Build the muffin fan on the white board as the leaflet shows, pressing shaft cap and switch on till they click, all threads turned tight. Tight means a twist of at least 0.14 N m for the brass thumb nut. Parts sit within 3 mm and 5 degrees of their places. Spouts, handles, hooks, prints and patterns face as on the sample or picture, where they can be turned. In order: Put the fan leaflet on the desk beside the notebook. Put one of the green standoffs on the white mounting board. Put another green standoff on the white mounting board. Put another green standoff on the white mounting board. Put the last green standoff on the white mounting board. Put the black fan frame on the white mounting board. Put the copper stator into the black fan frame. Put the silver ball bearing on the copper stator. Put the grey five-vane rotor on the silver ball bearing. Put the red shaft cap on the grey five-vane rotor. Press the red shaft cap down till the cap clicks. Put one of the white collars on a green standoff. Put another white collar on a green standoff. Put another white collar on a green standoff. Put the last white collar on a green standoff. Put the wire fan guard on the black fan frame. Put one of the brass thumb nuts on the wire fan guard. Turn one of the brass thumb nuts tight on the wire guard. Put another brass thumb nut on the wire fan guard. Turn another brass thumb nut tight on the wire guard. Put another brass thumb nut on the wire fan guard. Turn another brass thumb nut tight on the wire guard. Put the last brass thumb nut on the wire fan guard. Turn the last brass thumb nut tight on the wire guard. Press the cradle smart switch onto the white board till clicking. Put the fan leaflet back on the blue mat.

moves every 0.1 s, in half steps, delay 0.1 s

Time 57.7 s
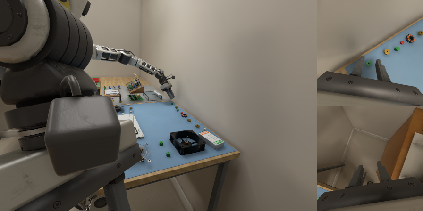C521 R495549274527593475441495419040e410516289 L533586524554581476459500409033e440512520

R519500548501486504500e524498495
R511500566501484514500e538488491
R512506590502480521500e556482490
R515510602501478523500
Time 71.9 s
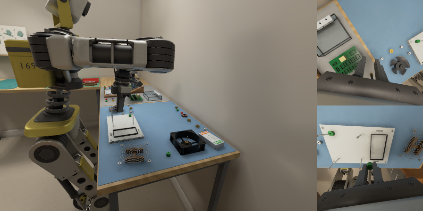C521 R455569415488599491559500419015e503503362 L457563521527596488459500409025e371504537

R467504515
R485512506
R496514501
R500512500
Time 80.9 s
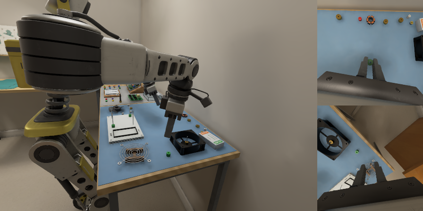C521 R513563358485599502484500401025e474502302 L503575457541591504510500400014e448495512

L427478430e522484468
L427480430
L427482430
L430484433
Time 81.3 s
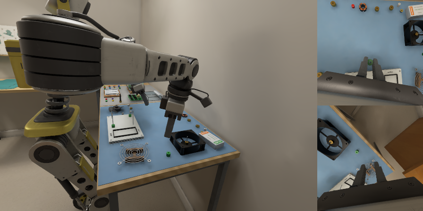C521 R513563358485599502484500401025e474502302 L487570442541591504510500400014e452491505

L443492443
L455500458e522500459
L475508475
L489514489
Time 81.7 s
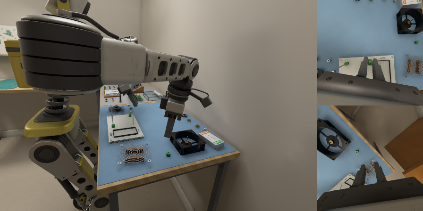C521 R513563358485599502484500401025e474502302 L474568430541591504510500400014e458492495

L499514496
L500510500
L500506500
L500504500
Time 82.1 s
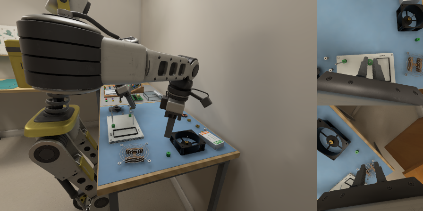C521 R513563358485599502484500401025e474502302 L473570429541591504510500400014e459493493

L500504500
hold
hold
hold
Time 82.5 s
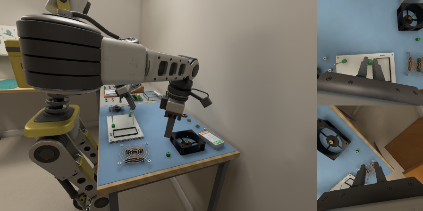C521 R513563358485599502484500401025e474502302 L473571429541591504510500400014e459494493

L498508501
L497514499
L497518499
L499520498
L500532500
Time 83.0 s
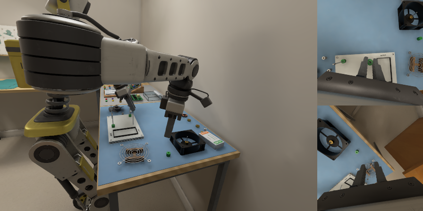C521 R513563358485599502484500401025e474502302 L472574429541591504510500400014e460496492

L500548500
L500560500e506538489
Re500500500 L500562500e504538490
L500556500e503534492
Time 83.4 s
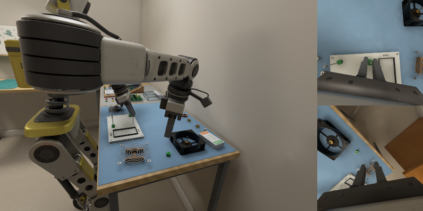C521 R513563358485599502484500401025e474502302 L472583429541591504510500400014e461502491

L500546500
L500532500
L498520501
L500510500
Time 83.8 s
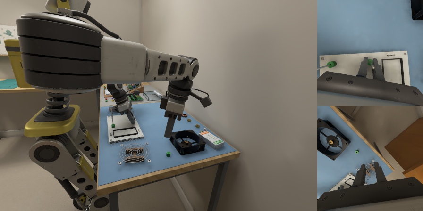C521 R513563358485599502484500401025e474502302 L472593429541591504510500400014e461509489

hold
L500502500
hold
R501500502500500500508 L500502500500500500511
R503506512
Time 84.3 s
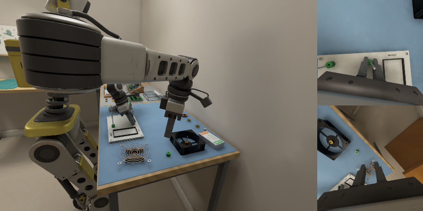C521 R513563358485599502484500401025e474502302 L472594429541591504510500400014e461510489

R505518524 L500498500
R509546539 L500480500
R513572553e544512541 L500458500
R513584555e548516550 L500430500e500450511
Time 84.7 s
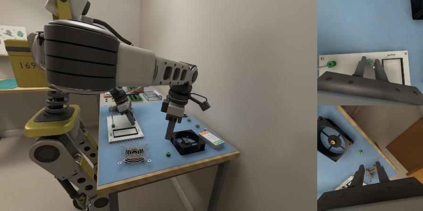C521 R515570364485599502484500401033e478503305 L472591428541591504510500400025e461509489

R510580548 L501406502e494430517
R506562532 L504394509e485424527
R502542516 L506396521499498503500e474428536
R500522506 L510408541499496503500e460434557
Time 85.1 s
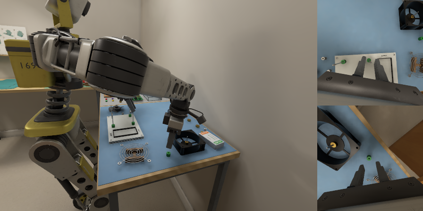C521 R517585373485599502484500401033e487507315 L473571430541591504510500400025e459496493

R501510502 L513420564499494503500
L514436583499494503500
L512452594500494504500
L509468604500492504500
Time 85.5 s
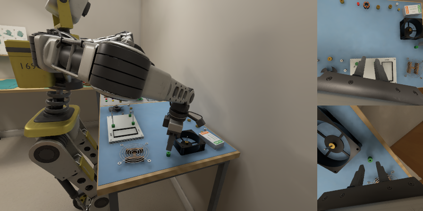C521 R517588373485599502484500401033e488508316 L475555444539592504514499401025e448484508

L504478608500490504500e407494580
R500500500 L496490609500490504500e405506570
L492496609500492504500e400514563
L487504608500492504500e400520553
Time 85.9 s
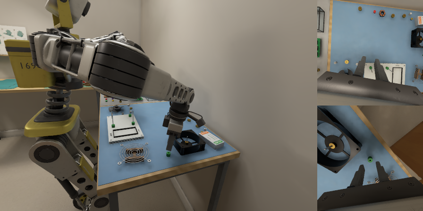C521 R517588373485599502484500401033e488508315 L476551467535593506520499402025e429483526

L483506608501490502500
L474512607501490504500
L469516605500492504500
L463520603500492504500
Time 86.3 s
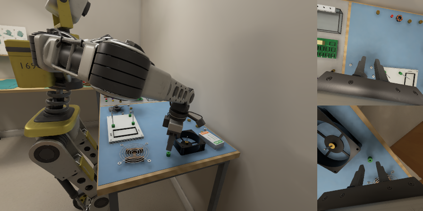C521 R517588373485599502484500401033e488508315 L471553493532594508527499404025e401491538

L460522600501490504500
L457526597501490504500
L455528591499492503500
L457526575499494503500
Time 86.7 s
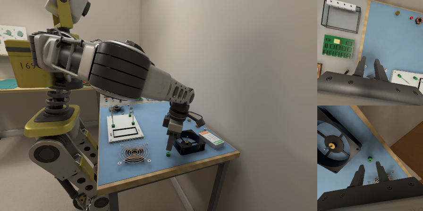C521 R517588373485599502484500401033e488508315 L464558512529595510533499405025e386498539

L467524556501496502500
L481518533
L490512517501498502500
L496506506
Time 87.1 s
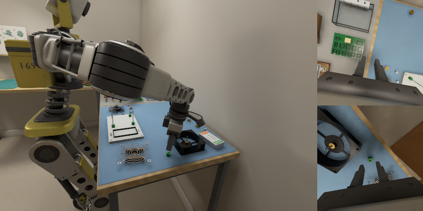C521 R517588373485599502484500401033e488508315 L457563522528595510535500406025e374503538

hold
hold
hold
R497512499
R496524500
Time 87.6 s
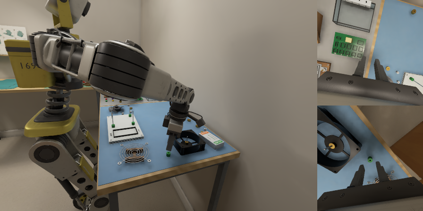C521 R517588373485599502484500401033e488508316 L457563523527596510535500406025e373503537

R496538500
R496542500
R498536501500498500500
R500522500
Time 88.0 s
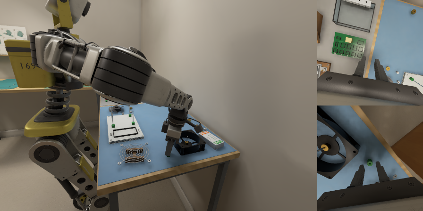C521 R516595373485599502484500401033e488511317 L457563523527596510535500406025e373503537

R500512500
hold
hold
R500498500500500500467
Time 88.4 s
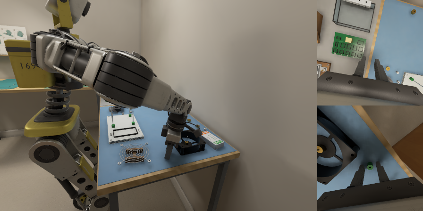C521 R516598373485599502485500401033e489512318 L457563523527596510535500406025e373503537

hold
hold
hold
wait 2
R495486504
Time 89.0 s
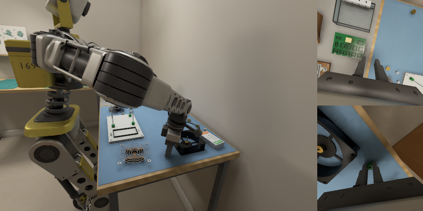C521 R516598373485599502485500401015e489512317 L457563523527596510535500406025e373503537

R486470512
R465460531
R446458547
R433458559
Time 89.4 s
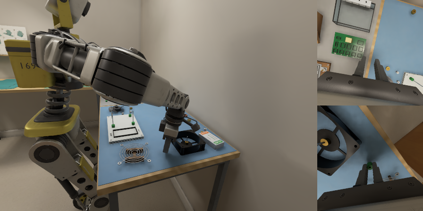C521 R511591378485599502484500401015e489510317 L457563523527596510535500406025e373503537

R426462564e517490526
R423466567e522490532
R423468567e525492542
R423472565e526498550
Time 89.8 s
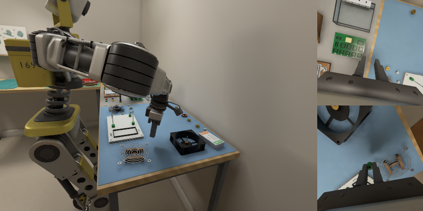C521 R498584390486599502484500401015e492508321 L457563523527596510535500406025e373502538

R423472567e528498560
R423476567e529498566
R423476567e528494575
R423476567
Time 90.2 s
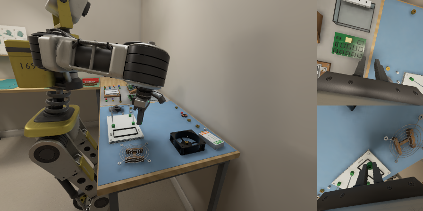C521 R481578404486599502485500401015e498507334 L457563523527596510535500406025e373503537

R422476568
R422478568
R422480568
R422480568
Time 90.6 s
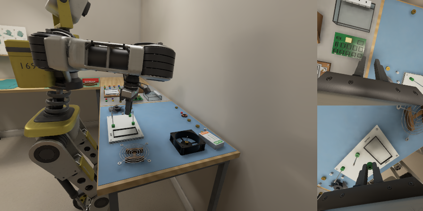C521 R465573419486599502485499401015e502507353 L457563523527596510535500406025e373503537

R422482568
R423484567
R425486566
R437492557
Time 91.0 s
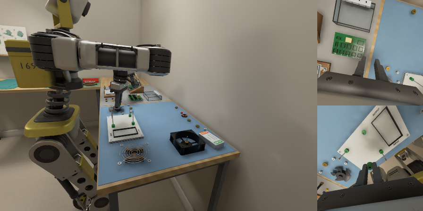C521 R448569434485599502485499401015e501507377 L457563523527596510535500406025e373503537

R451498543
R471506524
R487512511
R497514503
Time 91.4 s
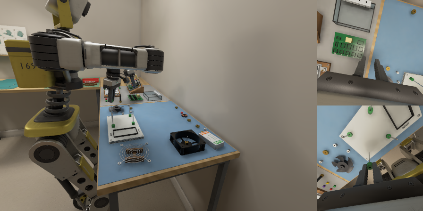C521 R438569443485599502485499401015e496508391 L457563523527596510535500406025e373503537

R500512500
R500508500
R500506500
hold
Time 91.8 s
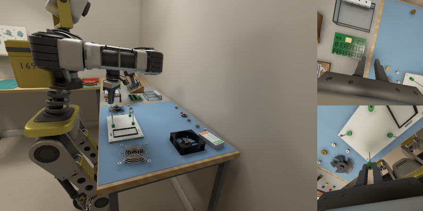C521 R437571444485599502484500401015e496510392 L457563523527596510535500406025e373503537

hold
hold
R497506499
R496512500
R496516500
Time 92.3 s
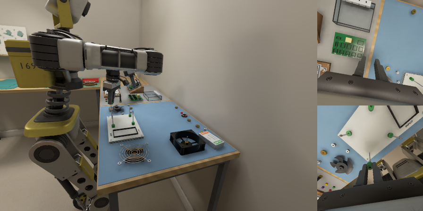C521 R437572444485599502484500401015e496510392 L457563523527596510535500406025e373503537

R497520499
R499534498
R500548500e496520501
R500558500e494524502
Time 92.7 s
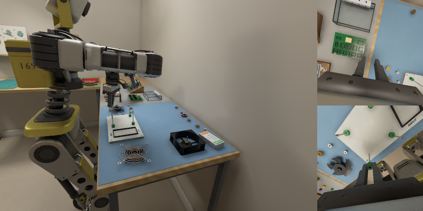C521 R436577444485599502485500401015e495513392 L457563523527596510535500406025e373503537

R500562500e493530503
R500556500
R500546500
R501532502
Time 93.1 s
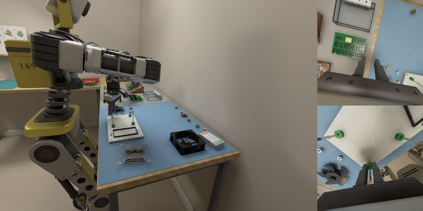C521 R436591444485599502485500401015e493520393 L457563523527596510535500406025e373503537

R500520500
R502510499
hold
hold
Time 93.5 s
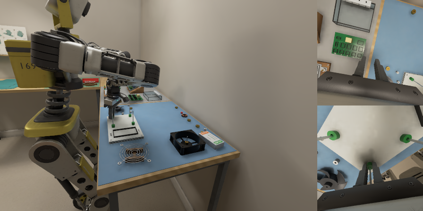C521 R436594444485599502485500401015e493521393 L457563523527596510535500406025e373503537

hold
R500500500500500500511
hold
hold
hold
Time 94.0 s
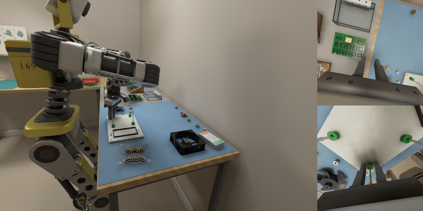C521 R437595444485599502485500401026e493521393 L457563523527596510535500406025e373503537

R500488500
R500468500
R500446500
R500426500
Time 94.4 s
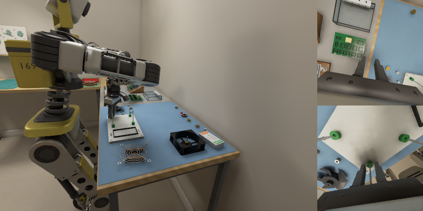C521 R436591444485599502485500401026e494520392 L457563523527596510535500406025e373503537

R506424498
R516440491
R539460480499500498508
R571474467499500496500
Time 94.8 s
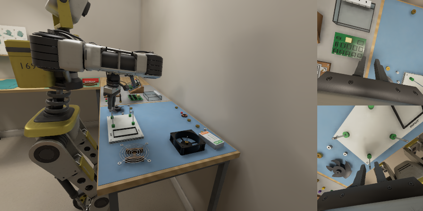C521 R439576443485599502485500401026e497511388 L457563523527596510535500406025e373503537

R593484457499500496500
R601492451500500496500
R603498450500500496500
R605500450499500496500e511478409
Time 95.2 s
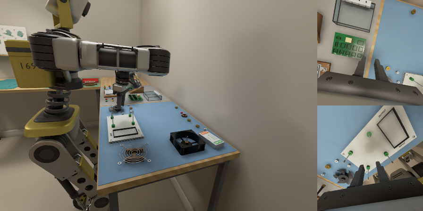C521 R458573433488599502484500401034e502507368 L457563523527596510535500406025e373503537

R605502450498502494500e505484414
R603506450e500488418
R603508450499500496500e496492424
R604506452500500494500
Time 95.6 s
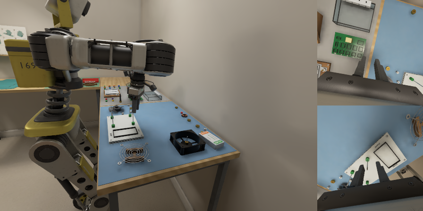C521 R478573423491600502484500401034e503504354 L457563523527596510535500406025e373503537

R603508450
R603510450498500494500
R603512450498500494500
R604512452
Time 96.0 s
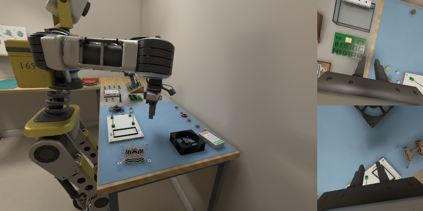C521 R502575411495600501484500401034e500504339 L457563523527596510535500406025e373503537

R603514450500500496500
R601514451500500494500
R598516454500500494500
R593518459
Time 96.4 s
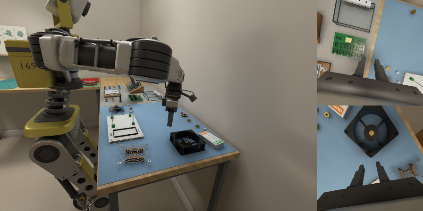C521 R521578401497600500483500401034e498505335 L457563523527596510535500406025e373503537

R574518464499500496500
R549516476
R526514490
R509510496
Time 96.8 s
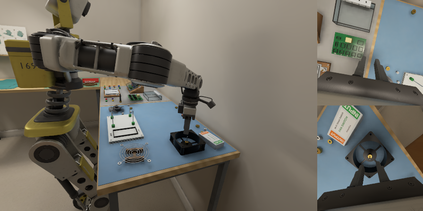C521 R537582393499600500483500401034e499507336 L457563523527596510535500406025e373503537

R502506499
hold
hold
hold
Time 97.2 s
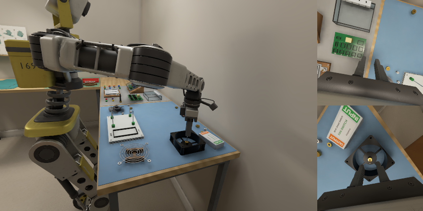C521 R539583393500600500483500401034e499508336 L457563523527596510535500406025e373503537

R500510500
R500520500
R500536500502500499500
R502544499
R502546499
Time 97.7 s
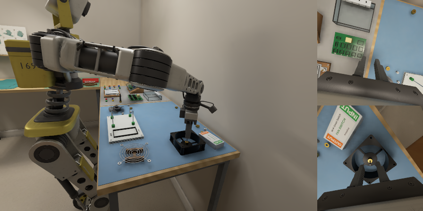C521 R539587393500600500483500401034e499510337 L457563523527596510535500406025e373503537

R500540500e503512512
R500530500
R500520500
R500510500
